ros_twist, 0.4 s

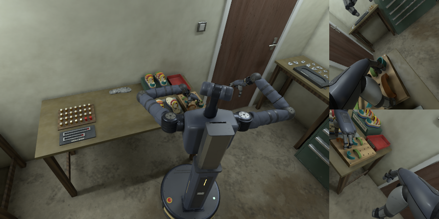R 461 -331 169, 0 0 -100, 82 57 0, 82, tips 15 -2 124, 24 95 125, 6 95 125, -10 41 66, -21 39 59. L 454 -5 35, 0 0 -100, -28 96 0, 76, tips 15 -1 124, 24 -92 125, 6 -92 125, -10 -41 65, -22 -39 59. Base. Camera -714 337 1143, 71 -7 -70, -6 -100 4

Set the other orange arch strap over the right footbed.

right_twist: {linear: {x: 0.000, y: 0.000, z: 0.000}, angular: {x: 0.00, y: 0.00, z: 0.00}}
right_gripper: {position: 0.082}
right_thumb: {thumb_x: 0.000, thumb_y: 0.000, thumb_z: 0.000}
right_index: {index_x: 0.000, index_y: 0.000, index_z: 0.000}
right_middle: {middle_x: 0.000, middle_y: 0.000, middle_z: 0.000}
right_ring: {ring_x: 0.000, ring_y: 0.000, ring_z: 0.000}
right_little: {little_x: 0.000, little_y: 0.000, little_z: 0.000}
left_twist: {linear: {x: 0.001, y: -0.001, z: -0.025}, angular: {x: 0.00, y: 0.00, z: 0.00}}
left_gripper: {position: 0.076}
left_thumb: {thumb_x: 0.000, thumb_y: 0.000, thumb_z: 0.000}
left_index: {index_x: 0.000, index_y: 0.000, index_z: 0.000}
left_middle: {middle_x: 0.000, middle_y: 0.000, middle_z: 0.000}
left_ring: {ring_x: 0.000, ring_y: 0.000, ring_z: 0.000}
left_little: {little_x: 0.000, little_y: 0.000, little_z: 0.000}
cmd_vel: {linear: {x: 0.000, y: 0.000}, angular: {z: 0.000}}
